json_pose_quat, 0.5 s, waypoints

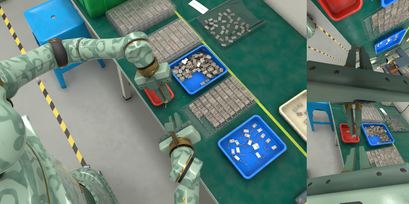R 510 -6 149, 42 74 -52, 86 -14 49, 9. L 538 81 120, 15 -56 -82, 75 -47 46, 10. Camera 285 -210 915, 24 34 -91, 83 -55 1
{"right": {"position": [0.510, -0.006, 0.149], "rotation": [0.107, -0.585, -0.646, -0.480], "gripper": 0.009}, "left": {"position": [0.538, 0.081, 0.120], "rotation": [0.296, 0.855, 0.421, -0.058], "gripper": 0.010}}

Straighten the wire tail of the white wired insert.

{"right": {"position": [0.511, -0.006, 0.149], "rotation": [0.112, -0.586, -0.646, -0.476], "gripper": 0.010}, "left": {"position": [0.530, 0.046, 0.127], "rotation": [0.367, 0.765, 0.525, -0.069], "gripper": 0.000}}
